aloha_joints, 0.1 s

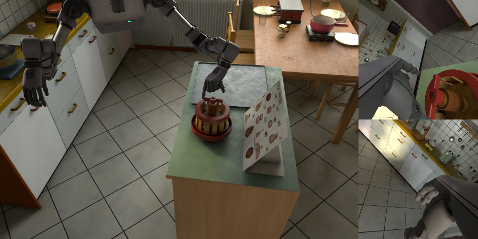R joints 24 36 124 31 -107 26, 500 -401 1168, 0 0 -100, 99 -17 0, 60, tips 15 9 125, 24 84 126, 5 84 125, -14 84 121, -36 84 110. L joints 24 37 98 72 -88 -66, 551 369 1051, 29 0 -96, -26 96 -8, 72, tips 14 13 123, 26 -104 125, 5 -44 74, -11 -40 66, -27 -37 59. Torso joints 784. Base. Camera 1613 -79 1929, -72 18 -67, 27 96 -3
[0.416, 0.646, 1.712, 1.256, -1.544, -1.144, 0.75, 0.014, 0.013, 0.123, 0.026, -0.104, 0.125, 0.005, -0.044, 0.074, -0.011, -0.040, 0.066, -0.027, -0.037, 0.059, 0.423, 0.633, 2.164, 0.542, -1.869, 0.459, 0.62, 0.015, 0.009, 0.125, 0.024, 0.084, 0.126, 0.005, 0.084, 0.125, -0.014, 0.084, 0.121, -0.036, 0.084, 0.110, 0.784, 0.000, 0.000, 0.000]

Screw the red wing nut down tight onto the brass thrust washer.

[0.332, 0.680, 1.873, 1.142, -1.440, -0.868, 0.75, 0.014, 0.013, 0.123, 0.026, -0.105, 0.125, 0.005, -0.044, 0.074, -0.011, -0.040, 0.066, -0.027, -0.038, 0.059, 0.422, 0.633, 2.164, 0.541, -1.869, 0.459, 0.62, 0.015, 0.009, 0.125, 0.024, 0.084, 0.126, 0.005, 0.083, 0.125, -0.014, 0.084, 0.121, -0.036, 0.084, 0.110, 0.784, 0.000, 0.000, 0.000]
